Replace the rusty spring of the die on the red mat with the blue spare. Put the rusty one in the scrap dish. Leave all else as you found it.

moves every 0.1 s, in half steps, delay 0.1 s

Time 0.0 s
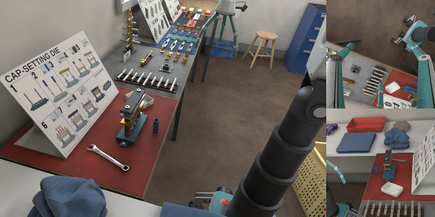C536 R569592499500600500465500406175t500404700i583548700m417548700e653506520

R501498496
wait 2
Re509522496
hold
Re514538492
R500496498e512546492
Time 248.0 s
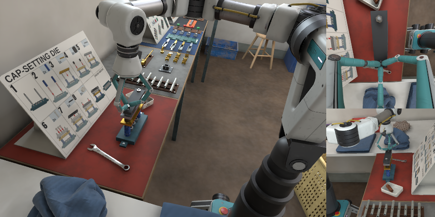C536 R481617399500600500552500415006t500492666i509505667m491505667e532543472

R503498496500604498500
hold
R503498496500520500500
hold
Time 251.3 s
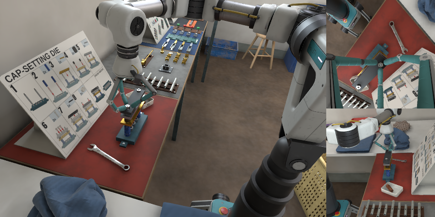C536 R481617399500600500401500484020t500483667i514508667m486508668e532544472

R500498498500444500500
hold
hold
R503498496
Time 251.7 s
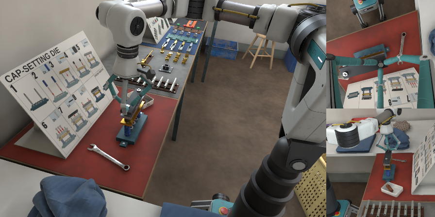C536 R481617399500600500413500451020t500483667i514508667m486508668e532544472

hold
Rt500504501i496498500m505498500
hold
Rt500505500i496498500m505498500
Rt500505500i496497500m504497500
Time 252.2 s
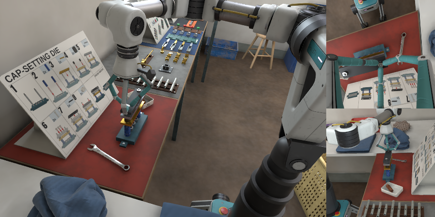C536 R481617399500600500413500452010t500488668i510506668m490506668e532544472

Rt500505500i496497500m500500499
Rt500501499i499499499m502499499
Rt500503497i496498497m505497497
R500500498m506496497
R500500498500526500500
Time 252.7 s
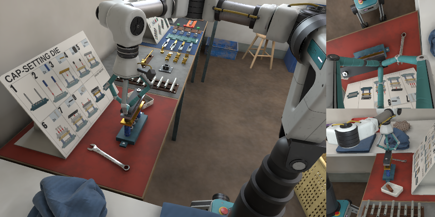C536 R481617399500600500413500452007t500491666i509505667m490505668e532544472

R502500498500572500500m505497497
R502500498500616500500e500496500
R502500498500640500500
R502500498500650500500
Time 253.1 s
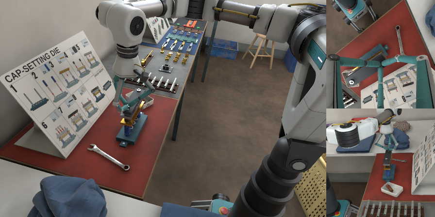C536 R481617399500600500400500502007t500492666i509505667m491505667e532543472

R502500498500652500500t500502499i495498497
R502500498500652500500i494497497m506497497
R502500498500652500500t500503498i494497496m507496496
R502500498500652500500t500504498i493496496m508496496
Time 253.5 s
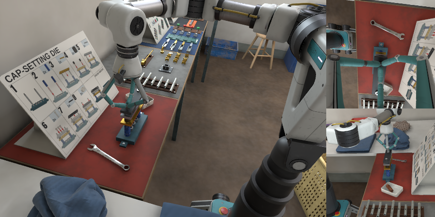C536 R481617399500600500446500584007t500492665i509505667m491505667e532544472

R503500496500652500500
R503500496500652500500
R503500496500652500500e500496500
R503500496500650500500
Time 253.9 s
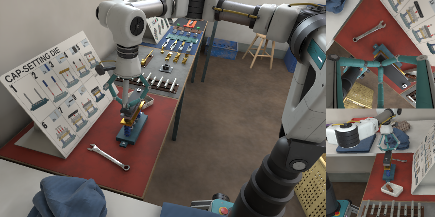C536 R481617399500600500519500598007t500492665i509505667m491505667e532544472

R503500496500650500500
R503500496500652500500
R503500496500652500500
R503500496500652500500
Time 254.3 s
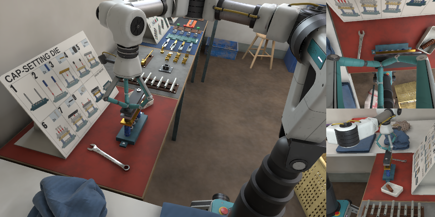C536 R481617399500600500587500549006t500492665i509505667m491505667e532543472

R501500496500652500500
R500500498500652498500
R500500498500652498500
R500500498500652498500e498498498
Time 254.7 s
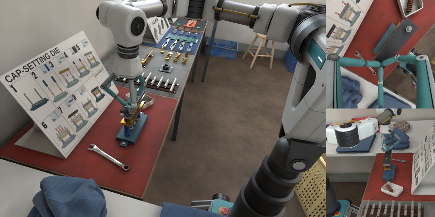C536 R481617399500600500593500464006t500492665i509505667m491505667e532544472

R500500498502652500500
R500500498502652500500
R502500498500652500500
R502500498500626500500
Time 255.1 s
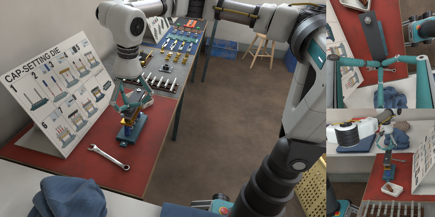C536 R481617399500600500533500405006t500492665i509505667m491505667e532543472

R502500498500580500500
hold
hold
hold
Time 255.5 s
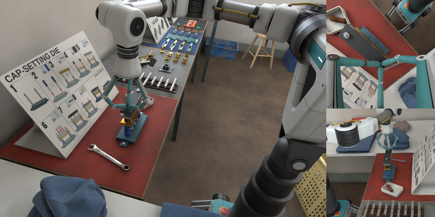C536 R481617399500600500498500400006t500492665i509505667m491505667e532543472

hold
R502500498500494500500t500503499i495497497m506497497
R502500498500484500500t500501499i498499499m502499499
R502500498500444500500t500499500i501500500m499500500
R502500498500400500500t500498500i501501500m499501500
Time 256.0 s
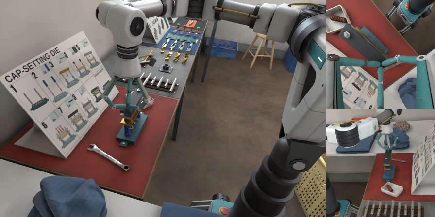C536 R481617399500600500507500400007t500492665i509505667m490505667e532543472

R500500498500366500500t500497500i502501500m498501500
R500498498500354500500t500497500i503501500m498502500
R500498498500350500500t500496500i504502500m497503500
R501498496500350500500
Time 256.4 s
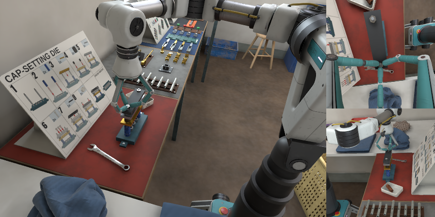C536 R481617399500600500576500435014t500488665i512507667m487507667e532544472

R503498496500350502500t500497501
R503498496500350502500
R502498498500350502500t500498502e502494502
R500496498500350500500
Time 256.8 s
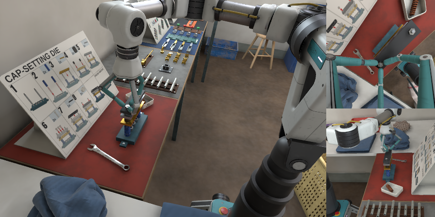C536 R481617399500600500599500516019t500485666i514508667m486508667e532544472

R500496498500350500500
R500498498500348500500
R502498498500348500500
R502498498500348500500
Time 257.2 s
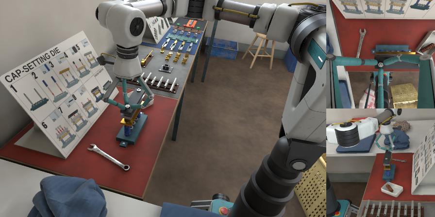C536 R481617399500600500552500586019t500484667i514508667m486508667e532543472

R503498496500350500500
R503498496500350500500
R500498498500350500500
R500498498500350500500
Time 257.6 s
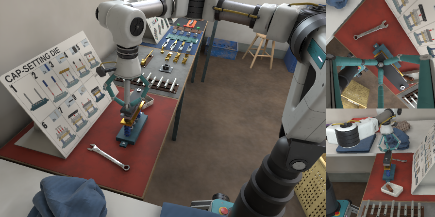C536 R481617399500600500468500595019t500484667i514508667m486508667e532544472

R500498498500350500500
R502498498500350500500
R502498498500348500500
R502498498500348500500
